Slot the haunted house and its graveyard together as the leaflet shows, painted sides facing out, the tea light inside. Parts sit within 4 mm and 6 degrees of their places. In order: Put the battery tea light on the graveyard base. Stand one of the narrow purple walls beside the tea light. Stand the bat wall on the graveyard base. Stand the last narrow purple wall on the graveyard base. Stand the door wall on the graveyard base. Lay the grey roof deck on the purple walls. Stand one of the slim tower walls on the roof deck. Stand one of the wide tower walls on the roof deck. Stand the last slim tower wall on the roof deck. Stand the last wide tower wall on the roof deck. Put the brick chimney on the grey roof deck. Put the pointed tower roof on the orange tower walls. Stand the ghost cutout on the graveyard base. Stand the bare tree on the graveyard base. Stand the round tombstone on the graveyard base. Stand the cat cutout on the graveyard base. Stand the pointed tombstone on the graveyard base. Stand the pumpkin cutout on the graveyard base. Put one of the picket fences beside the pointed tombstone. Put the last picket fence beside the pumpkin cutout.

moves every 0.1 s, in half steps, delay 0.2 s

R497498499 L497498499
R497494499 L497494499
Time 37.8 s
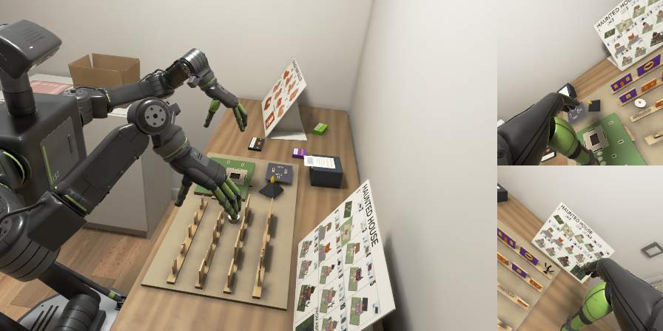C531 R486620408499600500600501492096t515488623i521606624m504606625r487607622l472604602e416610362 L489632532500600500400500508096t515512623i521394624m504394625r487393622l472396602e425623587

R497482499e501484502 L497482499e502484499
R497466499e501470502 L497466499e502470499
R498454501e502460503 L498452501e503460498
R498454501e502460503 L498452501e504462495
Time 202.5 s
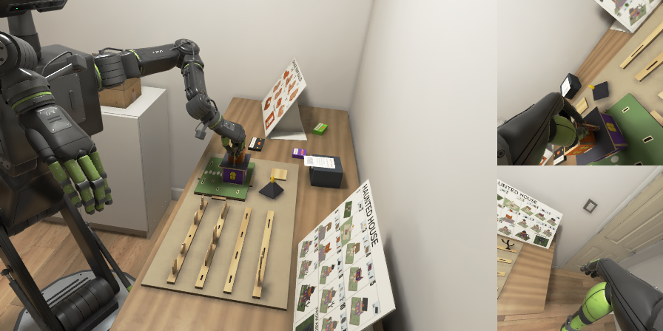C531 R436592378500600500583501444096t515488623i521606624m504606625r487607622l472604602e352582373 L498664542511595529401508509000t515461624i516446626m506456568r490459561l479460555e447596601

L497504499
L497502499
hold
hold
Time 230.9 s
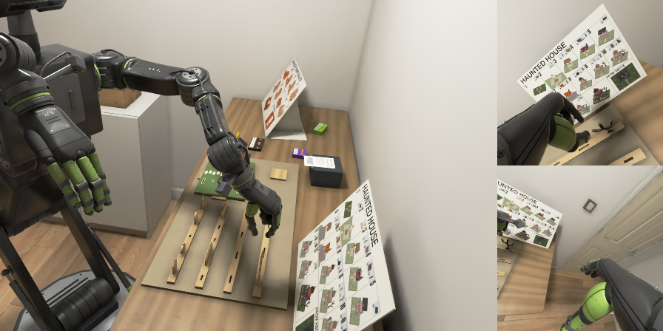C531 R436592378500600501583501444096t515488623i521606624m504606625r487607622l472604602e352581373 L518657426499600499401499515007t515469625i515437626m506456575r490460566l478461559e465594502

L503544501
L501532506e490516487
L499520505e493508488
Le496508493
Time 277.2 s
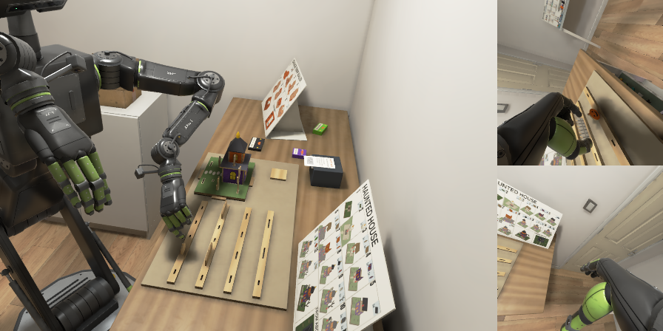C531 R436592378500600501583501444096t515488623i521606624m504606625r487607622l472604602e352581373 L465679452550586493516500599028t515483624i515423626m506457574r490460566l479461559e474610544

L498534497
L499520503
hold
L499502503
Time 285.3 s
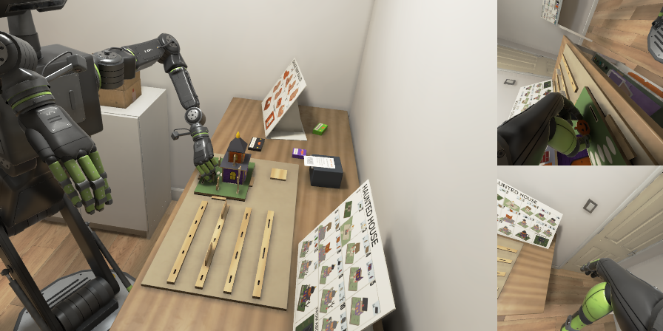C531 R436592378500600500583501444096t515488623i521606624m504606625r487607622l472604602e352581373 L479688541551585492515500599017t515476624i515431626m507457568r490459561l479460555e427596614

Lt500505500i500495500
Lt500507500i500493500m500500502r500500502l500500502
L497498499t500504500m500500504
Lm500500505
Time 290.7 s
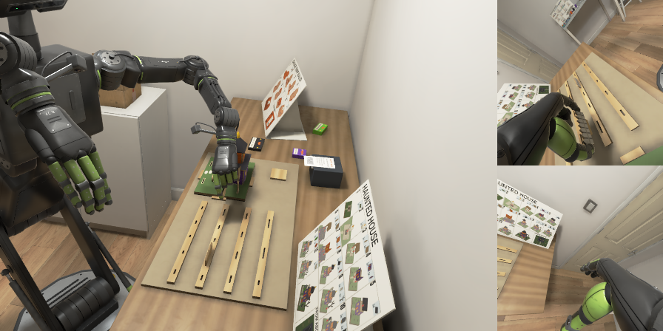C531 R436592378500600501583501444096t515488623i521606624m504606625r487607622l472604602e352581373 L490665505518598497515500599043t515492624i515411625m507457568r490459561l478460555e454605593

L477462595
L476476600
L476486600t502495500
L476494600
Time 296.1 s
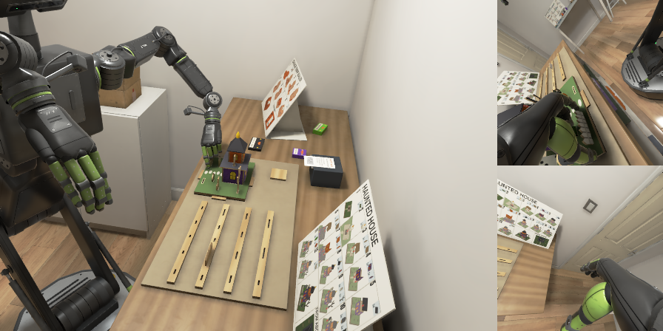C531 R436592378499600500583501444096t515488623i521606624m504606625r487607622l472604602e352581373 L476686571519598497515500599055t515501624i515405625m507457574r490460566l479460559e421590615

L500442472
L501444446
L505454418
L506466401
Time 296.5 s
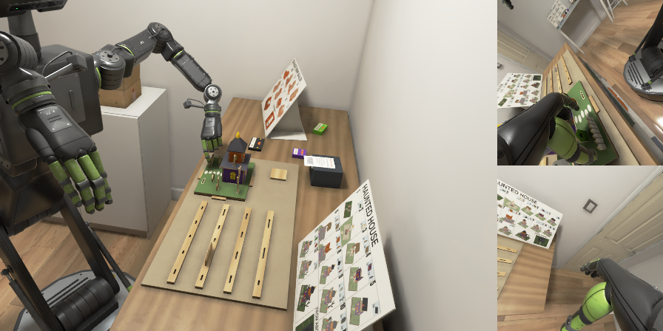C531 R436591379500600500583501444096t515488623i521606624m504606625r487607622l472604602e352581373 L476675563519598497514500599055t515501624i515405625m507457574r490460566l479461560e419586616

L506476396
L506484396
L505486395498500501500
L504488393
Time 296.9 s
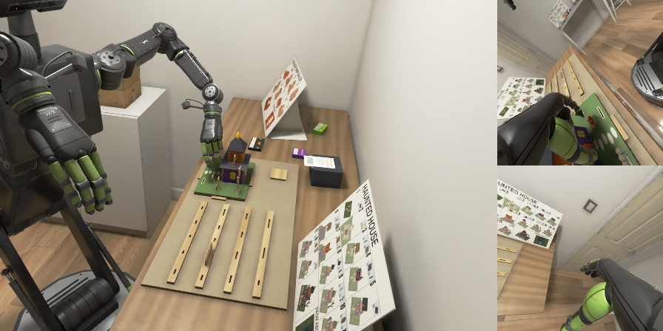C531 R436592378499600500583501444096t515488623i521606624m504606625r487607622l472604602e352581373 L478671543519598498515500599055t515501624i515405625m507457574r490460566l479460560e428587613

L504492393
L505494395
L505494395
L505494395500500500500
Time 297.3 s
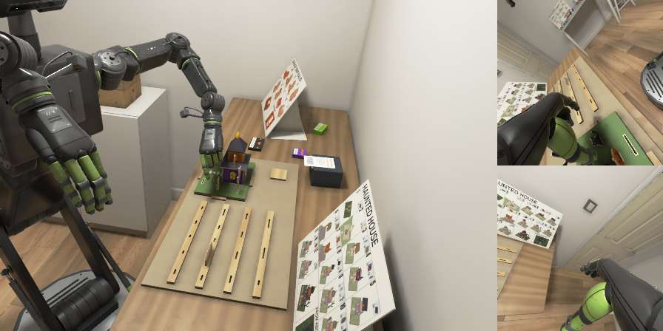C531 R436592378500600500583501444096t515488623i521606624m504606625r487607622l472604602e352581373 L479670517518598497515500599055t515501624i515405625m507457574r490460566l479460560e441595605

L505496395
L505498395e565538426
L504500397e559536423
L505500395e555536416
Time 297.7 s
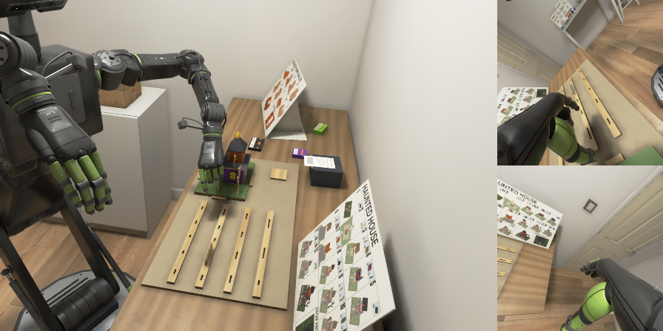C531 R436592378500600500583501444096t515488623i521606624m504606625r487607622l472604602e352581373 L481670497518598498515500599055t515501624i515405625m507457574r490460566l479460560e455605592

L503506396500502500500e549538410
L506506396e543532407
L504508397e536528404
L505512399e529524404
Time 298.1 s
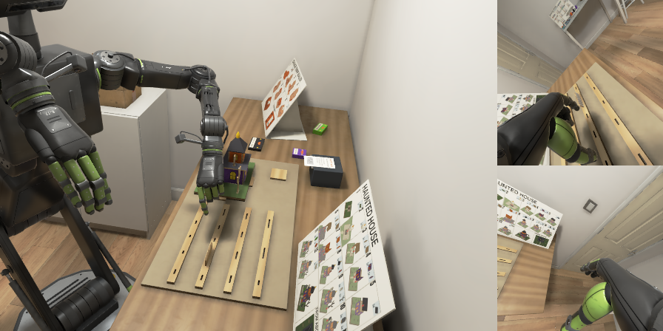C531 R436592378500600500583501444096t515488623i521606624m504606625r487607622l472604602e352581373 L482671472517598498516500599055t515501624i515405625m507457574r490460566l479460560e466613572

L505518402
L504524409
L503534424
L501542446
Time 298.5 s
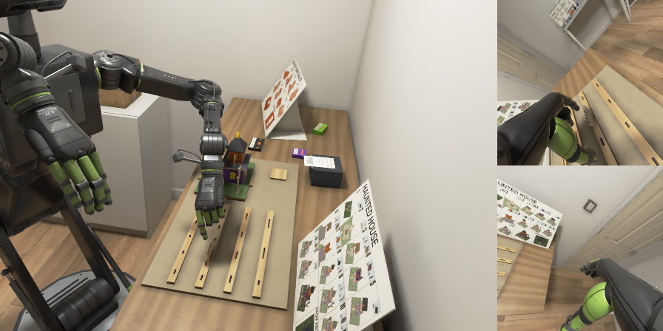C531 R436592378500600500583501444096t515488623i521606624m504606625r487607622l472604602e352581373 L484675453517598498516499599055t515501624i515405625m507457574r490460566l479460560e471618552

L501546474
L500542493
L498534501
L499520503
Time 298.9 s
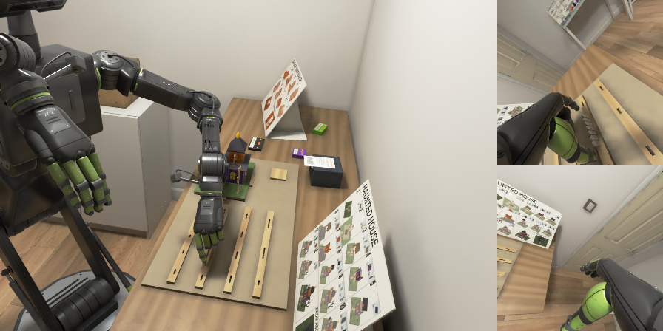C531 R436592378500600501583501444096t515488623i521606624m504606625r487607622l472604602e352581373 L484686445518598498516499599055t515501624i515405625m507457574r490460566l479460560e470624543

hold
hold
hold
hold
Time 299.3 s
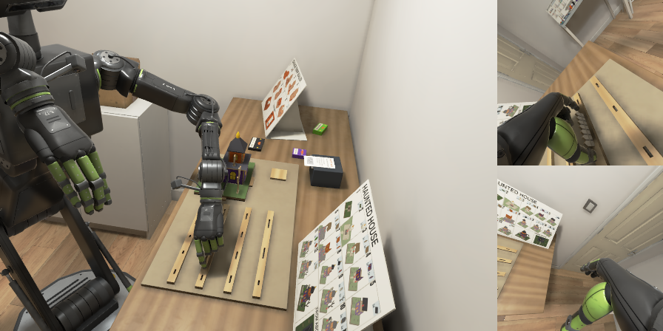C531 R436592378500600501583501444096t515488623i521606624m504606625r487607622l472604602e352581373 L484688445518598497516500599055t515501624i515405625m507457574r490460566l479460560e469625543

hold
L499496503
hold
L499498503
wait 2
L499498503t500495500i500506500
L499498505
Lt500495500
Lt500495500i500505500
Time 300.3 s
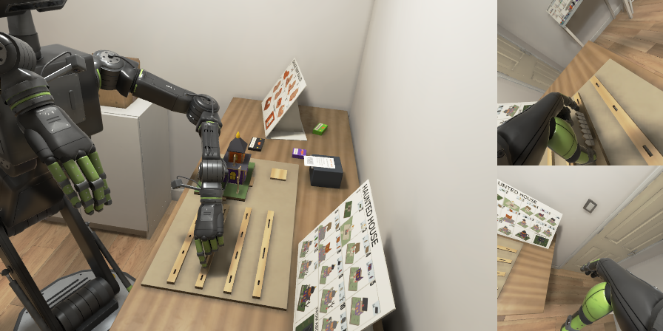C531 R436592378500600501583501444096t515488623i521606624m504606625r487607622l472604602e352581373 L484688445518598497516500599050t515498624i515409625m507457574r490460566l479460560e469625543

Lt500495500i500506500
Lt500495500i500501500
Lt500499500i500502500
Lt500496500i500505500m500500499r500500498l500500499
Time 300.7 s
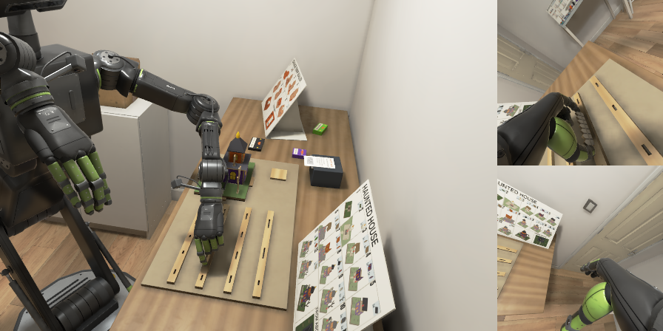C531 R436592378500600501583501444096t515488623i521606624m504606625r487607622l472604602e352581373 L484688446518598497516500599045t515494624i515411625m507457574r490460566l479460560e469625544

Lm500500497r500500497l500500497
Lt500495500i500506500
Lm500500497r500500497
L498494501m500500497l500500498
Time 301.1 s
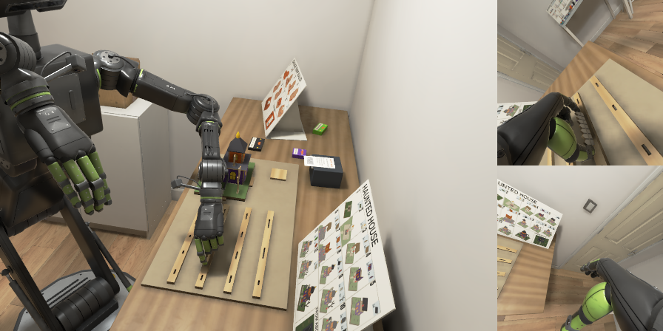C531 R436592378500600501583501444096t515488623i521606624m504606625r487607622l472604602e352581373 L484688446518598497516500599044t515494624i515412625m507457572r490460564l479460557e469625544

L498480501
L500462507r499499498
L494458534
L488464565
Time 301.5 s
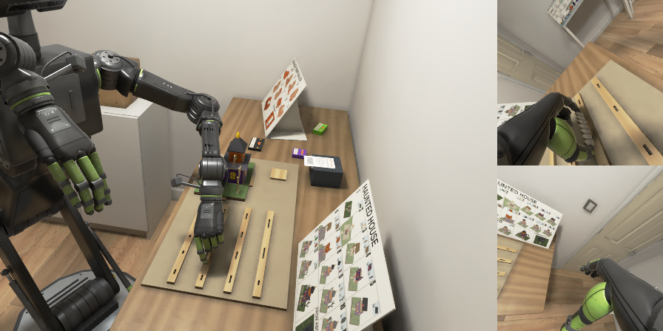C531 R436592378500600501583501444096t515488623i521606624m504606625r487607622l472604602e352581373 L484683447518598497516500599044t515494624i515412625m507457569r490460561l478460555e470623544

L486476590e495474585
L483484605
L484490610
L482494611
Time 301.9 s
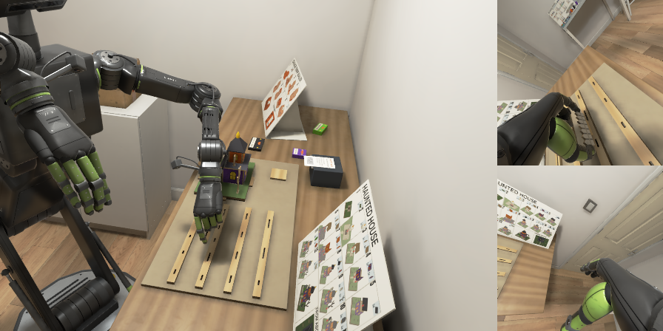C531 R436591378500600501583501444096t515488623i521606624m504606625r487607622l472604602e352581373 L482678463518598497515500599044t515494624i515412625m507457569r490459561l478460555e469618562

L483496608
L483498608
L482498611
L482498611
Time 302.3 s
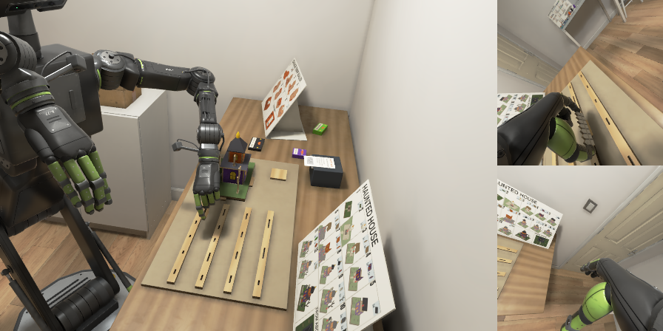C531 R436592378500600501583501444096t515488623i521606624m504606625r487607622l472604602e352581373 L478678487518598497516500599044t515494624i515412625m507457569r490459561l478460555e460612584

L483500608
L482500606
L482502606501500502500
L483504605
